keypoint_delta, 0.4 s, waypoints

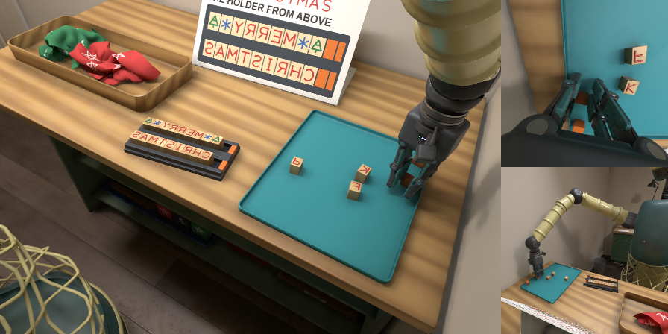R 296 483 427, 0 100 0, -68 0 73, 22. Base. Camera 523, 1 73 69, 100 -1 0

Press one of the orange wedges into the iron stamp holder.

R471456509497500510504500488 B500500500
